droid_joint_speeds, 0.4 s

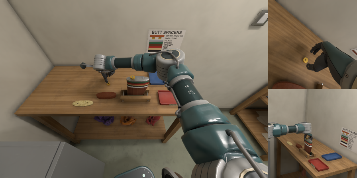R joints 90 17 -103 74 -124 68 -97, 698 -3 883, 1 2 -100, 96 -26 0, 46, tips 15 17 125, 23 78 126, 6 78 125, -10 40 66, -21 39 59. Torso joints 648. Base. Head -18 48. Camera 139 -17 1368, 63 -21 -75, -30 -95 1

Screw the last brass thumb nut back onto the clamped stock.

[0.00, 0.00, 0.00, 0.00, 0.00, 0.00, 0.00, 0.63, 0.000, 0.015, -0.001, 0.000, -0.014, 0.001, 0.000, -0.011, 0.000, 0.000, 0.000, 0.000, 0.001, -0.002, 0.002, 0.000, 0.000, 0.000, 0.000, 0.00, 0.00]
